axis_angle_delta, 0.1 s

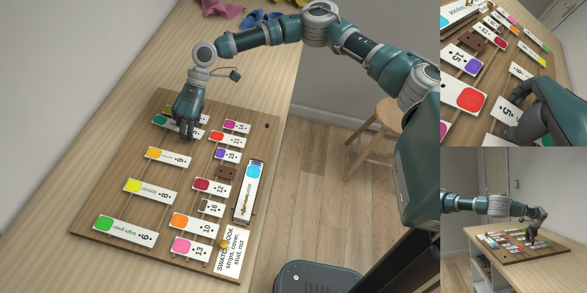R 592 -214 37, 0 0 -100, 20 98 0, 43, tips 15 18 125, 24 75 126, 7 76 125, -10 41 66, -21 39 59. Base. Camera 442 506 815, 6 -65 -75, -98 -17 7

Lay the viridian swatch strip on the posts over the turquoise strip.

position: -0.1 -0.1 -0.5; rotation: 0.13 0.04 -0.99 0.7; gripper: 4.2; thumb: 0.0 0.0 0.0; index: 0.0 0.0 0.0; middle: 0.0 0.0 0.0; ring: 0.0 0.0 -0.1; little: 0.0 0.0 0.0
